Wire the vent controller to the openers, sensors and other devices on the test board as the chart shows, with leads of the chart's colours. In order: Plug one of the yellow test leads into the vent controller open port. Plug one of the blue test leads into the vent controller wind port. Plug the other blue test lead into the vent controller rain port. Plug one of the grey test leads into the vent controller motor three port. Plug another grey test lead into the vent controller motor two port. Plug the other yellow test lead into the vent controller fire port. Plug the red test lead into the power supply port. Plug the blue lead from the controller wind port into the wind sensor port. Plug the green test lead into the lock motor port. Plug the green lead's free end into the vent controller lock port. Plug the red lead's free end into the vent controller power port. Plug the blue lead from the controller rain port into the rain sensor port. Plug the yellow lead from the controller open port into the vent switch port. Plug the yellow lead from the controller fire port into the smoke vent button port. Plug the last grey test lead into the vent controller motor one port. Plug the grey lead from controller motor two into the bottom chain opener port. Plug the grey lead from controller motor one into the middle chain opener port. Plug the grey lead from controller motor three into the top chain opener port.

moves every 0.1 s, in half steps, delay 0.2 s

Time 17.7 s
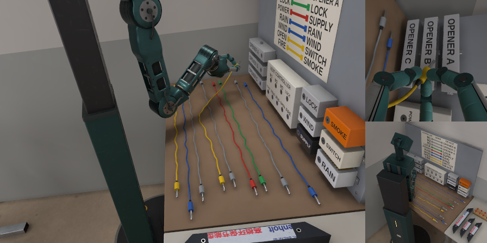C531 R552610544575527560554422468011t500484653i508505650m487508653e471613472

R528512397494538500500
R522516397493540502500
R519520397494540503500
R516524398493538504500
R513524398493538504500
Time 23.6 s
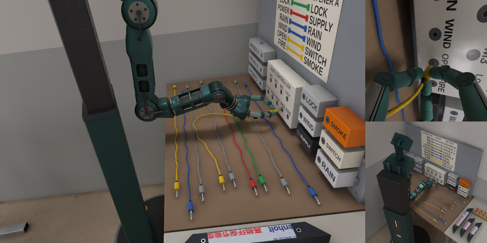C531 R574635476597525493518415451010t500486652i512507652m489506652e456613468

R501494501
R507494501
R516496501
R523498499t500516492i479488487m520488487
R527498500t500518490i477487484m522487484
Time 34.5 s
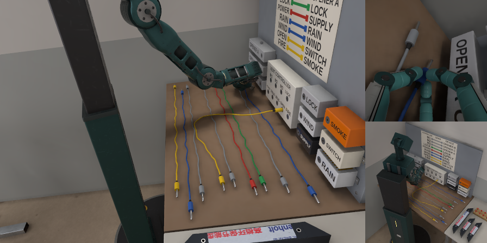C531 R570646571531550581590457492011t500485653i508504651m486508652e510597492

R493452496
R490438493500504500500
R487428488501508501500
R482418478503512503500
R478412465506518503500
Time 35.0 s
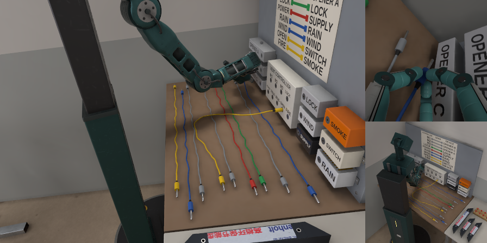C531 R568634570533550580590457490011t500485653i508504651m486508652e508599491

R474414451506526503500
R471422440506530503500
R469436430507532504500t500504498i499500499m505497498
R470452423509534505500
R473466417509536505500
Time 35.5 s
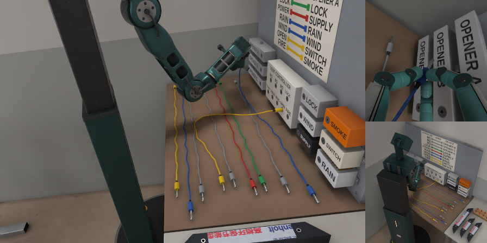C531 R562612558548548573586459470011t500485653i508504651m486508652e498606485

R474478416507536504500t500504498m506497498
R477490413507534504500
R479500412507534504500
R481508411506536505500
R486516413506536505500
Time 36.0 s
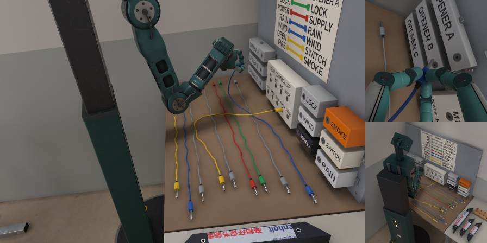C531 R556605536566547559574466442010t500485652i507504650m486508652e483612475

R490522414507536504500
R496528414506536503500
R500534415504536504500
R506540418506536505500t500503499i501501501
R516548422507536504500m505498498
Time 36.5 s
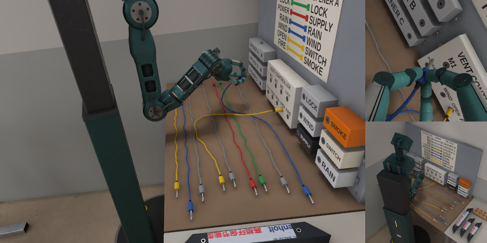C531 R553611512580547537553473420010t500485652i507504650m486508652e463613468

R524552427506534503500
R533554438504532504500
R541552450504528504500
R546544466503520503500t500504498i499500499m505497497
R545536479t500505498
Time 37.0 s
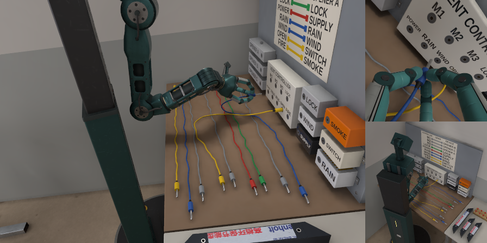C531 R559624493586549515528480406011t500484653i508505651m486508652e452612469

R536526490
R527518498t500503498i501501500m504498498
R514510500t500503499i501501501
R506504500
R503500500500502500500
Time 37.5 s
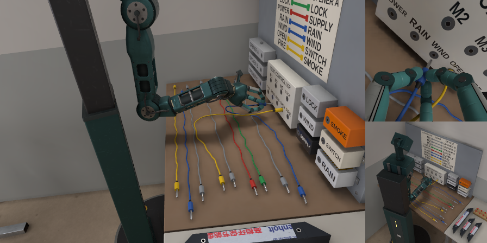C531 R569631489586550510522481404010t500485652i507504650m486508652e458613469

hold
hold
hold
R504500501500498497500
R510500501501496493500
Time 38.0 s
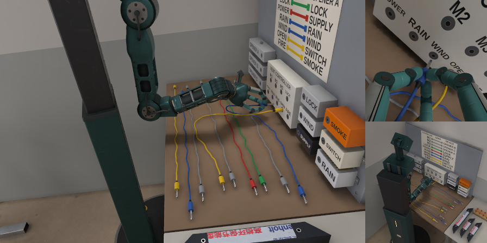C531 R569631489586550510522481404011t500485653i508505651m486508652e459613469

R516500501
R518500501500500497500
R518498501
R518500501
hold
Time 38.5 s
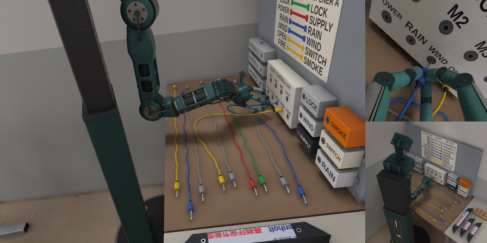C531 R573631489588546511522480405011t500485653i508505651m486508652e461613469

hold
R500500500
hold
hold
Rt500502499m502498499
Rt500501500m501500500
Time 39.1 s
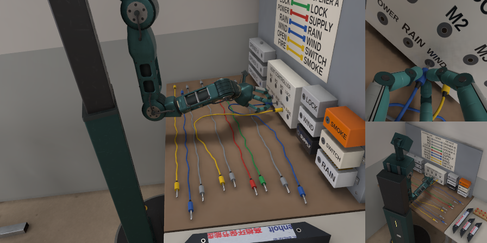C531 R575631489588547511522480405011t500485653i508505651m486508652e463613469

Rt500499500i501501500m499500500
Rt500498500i502501500m499501500
Rt500497500i503502500m498501500
Rt500497500i503502500m498501500
Rt500497500i504502501m497502500
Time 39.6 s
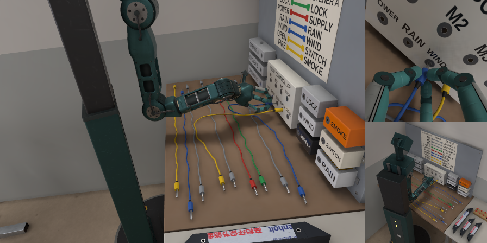C531 R575631489588547511522480405014t500483653i509505650m485509652e463613469

Ri505503501m499501500
Rt500499499i505503501
Ri504502501
R499502501500500494500
R496510502501502484500
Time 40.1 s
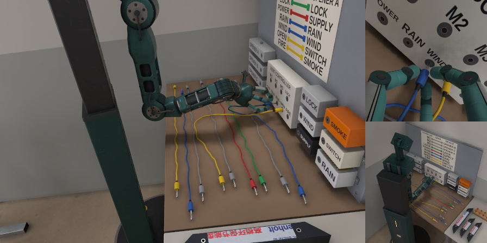C531 R575631489588547511522480405022t500479653i515509651m482510652e463613469

R492516503502504474500
R492518503502504472500
R493514502501502476500
R497508500500502486500
hold
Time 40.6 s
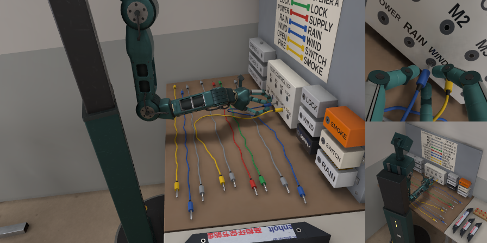C531 R574634489594533509517478404024t500479652i517510652m482510652e457613469

hold
hold
hold
hold
R500500500
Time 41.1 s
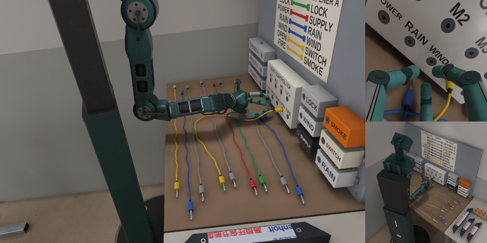C531 R573634489596527509515477404024t500479652i517510652m482510652e455613469

R499500501t500499500i502501500m499501500
R486500506496496507500
R469500512491492513500m498501500
R462498514485490519500
R465500511481490523500
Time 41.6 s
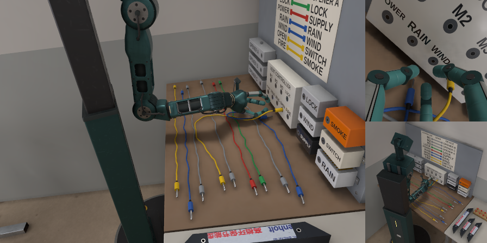C531 R572634490595530510518476405026t500478652i518511652m482511652e454613469

R469500501480494525500
R470500491478500526500
R471498481478504526500m501500500
R474496475480508522500
R479496478486508515500
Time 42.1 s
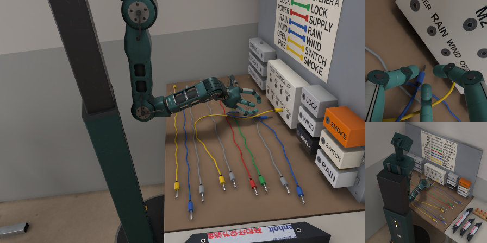C531 R562635491586551507528464411027t500478652i519511652m480511652e453613468

R484500488493504507500
R490502496
hold
hold
hold
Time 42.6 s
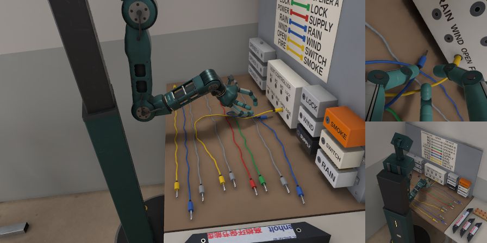C531 R558635487581559499528459413027t500478652i519511652m481511652e453613468

hold
hold
hold
hold
R521518492501488490500
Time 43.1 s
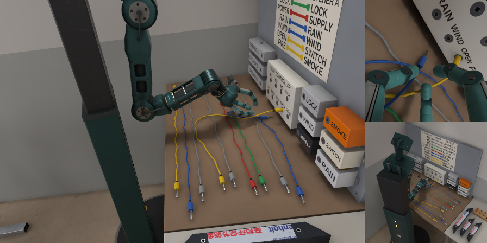C531 R558635487581559499528459413027t500478652i519511652m481511652e453613468

R542536487501476482500t500503499i496498499m504497498
R551540490501480484500t500501500i500500501m501500500
R545532498501490490500t500502499i497498499m503498499
R533526503t500499501i501501501m498501502
R520522502m498501501
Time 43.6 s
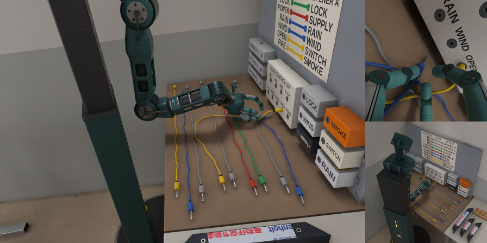C531 R566641485586551509535457417023t500480652i517510652m483510652e456613469

R507518501m497502502
R501514501m497502501
hold
R500510500500498503500m495503502
hold
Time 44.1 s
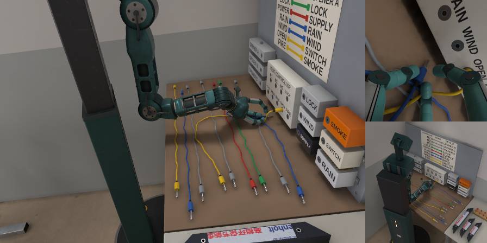C531 R569645486587549510534456417024t500479653i518510653m484509652e460613469

hold
Rm494503502
Rt500500499m494504502
Rm493504502
Rt500505500i495497500m501499502
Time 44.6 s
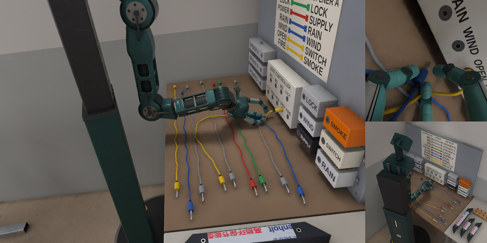C531 R569645486586549510535456417024t500479653i518510653m484509652e460613469

Rt500504501m502499501
Ri495497500m503499501
Rt500505500i496498500m504498500
Rt500505498i495497498m504497498
Rt500506497i494496497m506496497
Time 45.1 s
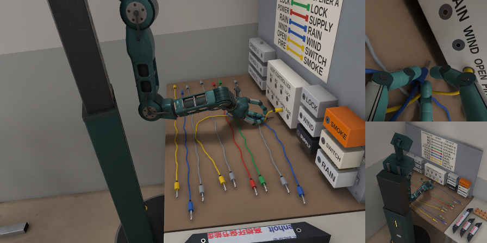C531 R569645485586550510535456417016t500482653i513508653m486508652e460613469

Rt500506497i494497497m507496497
hold
hold
Rm506497498
Ri501500500
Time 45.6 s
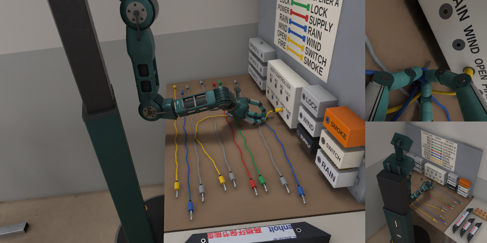C531 R569645485586550510535456417009t500484653i506504650m487507652e460613469

Rt500505498
Rm505497497
Rm505497498
hold
hold
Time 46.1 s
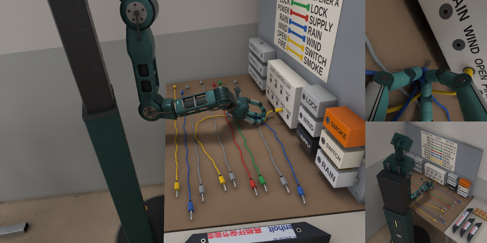C531 R569645485586550510535456417009t500484653i507504650m487507652e460613469

hold
R499498504
R497486503
R497470503
R494454500
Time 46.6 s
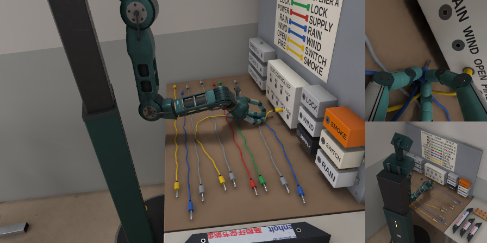C531 R569644486586550510535456417009t500484653i507504650m487507653e460613469

R493438499
R490428499
R489418500500502497500
R486410503
R480406504501504496500
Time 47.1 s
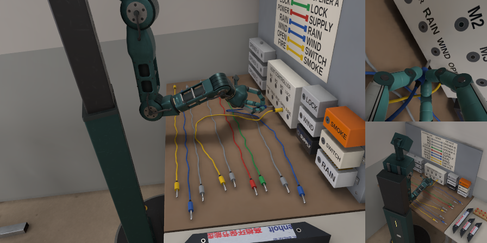C531 R567630486586550511535457417009t500484653i507504650m487507653e461613469

R476418505501506493500
R478470509501508490500
R485528510502508489500
R496566510501506490500
R507576507501506490500
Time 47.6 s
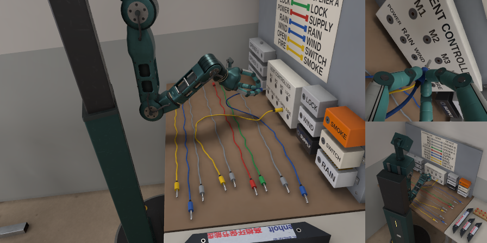C531 R562614487589545506529456415009t500484653i507504650m487507653e461613469

R517568505500504492500
R523556505500504494500
R526534505
R524518503
R516506501
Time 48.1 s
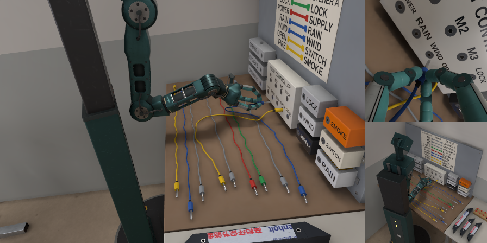C531 R566630489592539502521454414009t500484653i507504650m487507653e451612468

R508504500
hold
hold
hold
R504498501500502500500
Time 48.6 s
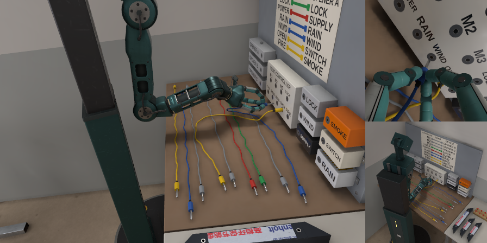C531 R569632489592539502521454414009t500484653i507504650m487507653e454613468

R511496502500506503500
R517496502
R520500502
R518502501
R518500501
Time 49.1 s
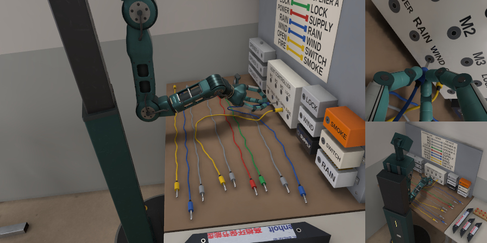C531 R571631489592540500520454413009t500484653i507504650m487507653e457613468

hold
hold
hold
Rt500506498i499500500m506496497
Rt500511495i493496496m512493493
Rt500516492i486492491m520489487
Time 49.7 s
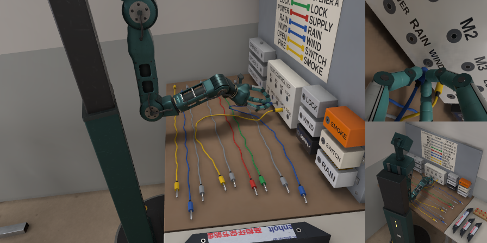C531 R574631489592540500520454413009t500484653i507504650m487507653e460613468

Rt500518490i485492489m522487485
R503500500i490494493
R506500500t500513493i496498497m516491490
R510500501t500507497i499500500m511494494
R513500501t500505498i501501501m507496496
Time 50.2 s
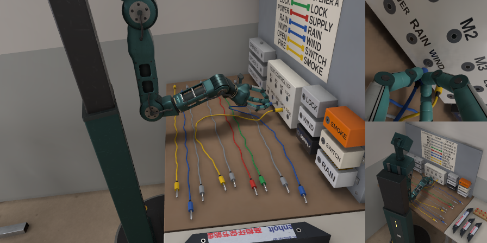C531 R574631489592540500520454413000t500489651i500500646m490506651e460613468

R516500501t500498502i509505506m499501502
Rt500499501i507504505m500500501
Rt500505498i499500501m508496496
Rt500507497i493496497m509495495
Rt500506497
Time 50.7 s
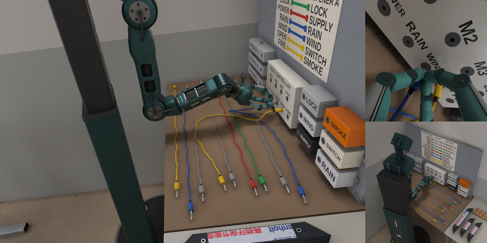C531 R577631490592540500520454413004t500488652i506504650m490506652e463613468

Rt500505498i496498498m508496496
Rt500502498i500500499m504498497
Rt500495500i508505501m497502499
Rt500490501i514508503m491505501
Rt500489501i514508502m490506501
Rt500492501
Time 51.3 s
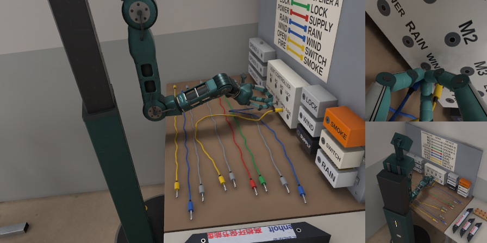C531 R577631490592540500520454413004t500488651i506503650m490506651e463613468

R500500500t500498500i504502500
hold
R500502500500500497500
R493512502501498487500
R483524501502496474500
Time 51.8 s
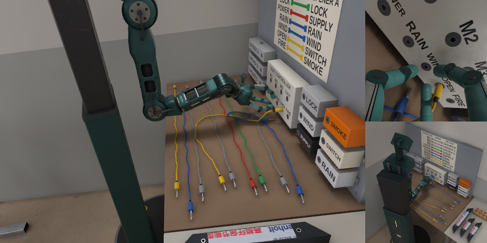C531 R577631490592540500520454413028t500477652i519511652m480511652e463613468

R484520499501498479500
hold
R500500500
Rt500502500i499500500m501499500
Rt500505500i497498500m504498500
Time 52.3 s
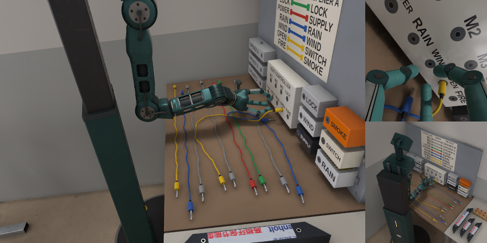C531 R575634490596527501515453413028t500478652i519511652m480511652e456613468

hold
Rt500505500i497498500m504498500
Rt500504500i497498500m504498500
Rt500504500i497498500m504498500
Rt500504500i497498500m504498500
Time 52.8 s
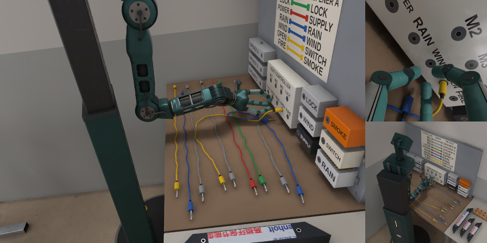C531 R575634490596528501515453413020t500483652i516509652m484509652e456613468

Rt500504500i497498500m504498500
Rt500504500i496498500m504498500
Rt500505500m504498500
Rt500505500i496498500m504497500
Rt500505500i496498500m504497500
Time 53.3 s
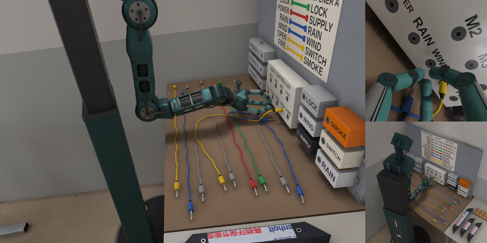C531 R575634490596528501515453413008t500489652i512507652m489506652e456613468

Ri496498500m505497500
R506500500i496497500
R511500500i498499499m503498498
R517500499t500506497i494497497m507496496
R518498501
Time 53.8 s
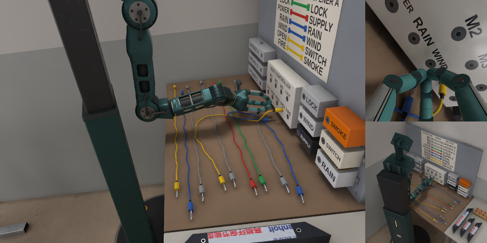C531 R575634490596528501515453413000t500493654i508505653m493504654e457613468

R517500502
R516500501
R516500501
R514500500
R510500501
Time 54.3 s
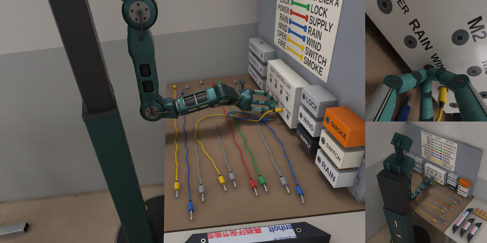C531 R580634490596528501515453413000t500493653i507504653m493504654e461613468

R503500500
R494500500t500505497m506497496
R487500499
R487500499
Ri496498497
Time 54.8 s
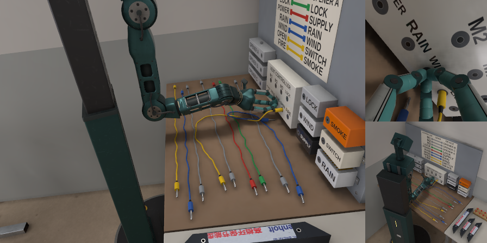C531 R581634490596528501515453413000t500493653i507504653m493504653e462613468

Rm505497497
hold
Rt500504498
Rt500500499i499500499m501499498
Rt500490500i507504500m493504500
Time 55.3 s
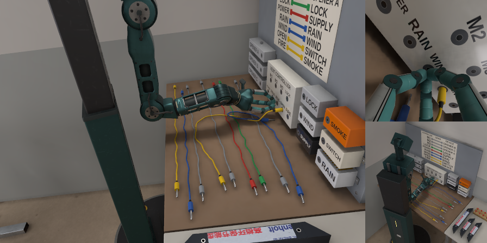C531 R579634490596528501515453413000t500493653i508504652m493504653e461613468

Rt500484499i512507500m487508500
Rt500485500i512507501
hold
Rt500497500i503502500
hold
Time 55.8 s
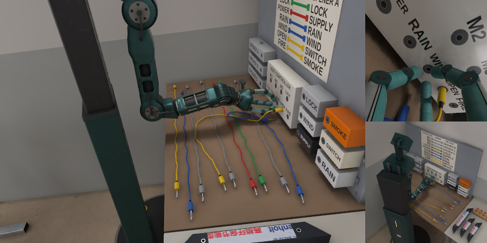C531 R579634490596528501515453413024t500479652i517510652m483510653e461613468

hold
R489500500t500501500m501500500
R479500499
R472500498
R473500500
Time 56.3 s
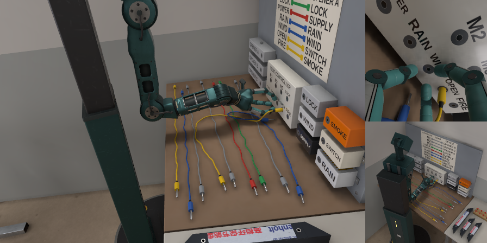C531 R579634490596528501515453413030t500476652i520512652m480512653e460613468

R482500499
hold
hold
hold
R491502497500502514500t500501500i498499500m503498499
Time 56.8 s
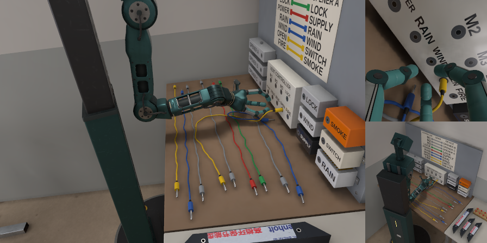C531 R573634489596528502515453413029t500477652i520512652m480511653e455613468

R480504495501504528500t500505499i494497498m507496497
R476504494500506535500t500501500i498499500m503499499
R474504492500506538500i501500501m498501501
R476504494500506538500
R477504492500506535500
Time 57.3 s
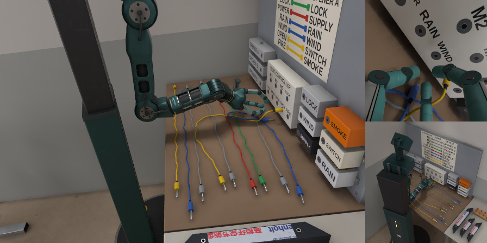C531 R570635489591542499520456413021t500480652i517510651m485509651e456613468

R486502495499504524500
hold
hold
hold
R514514494
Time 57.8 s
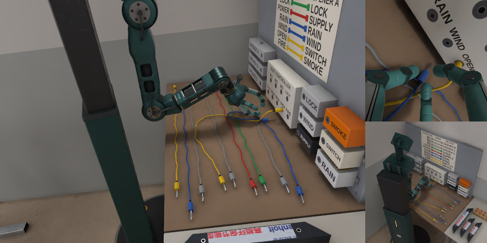C531 R565636487578563496527461412026t500478652i519511653m482511653e462613468

R526524486
R525524477
R513518471
R505518477
R501520490
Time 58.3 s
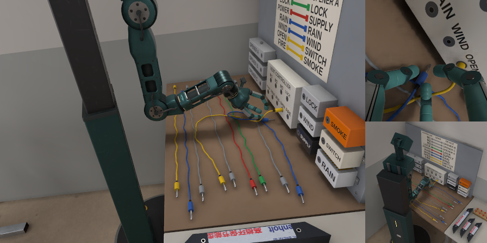C531 R569640484578563496527461412026t500478652i519511653m482511653e465614469

R499518499
R500514500m499501500
R500508500m498501500
hold
Rm496502501
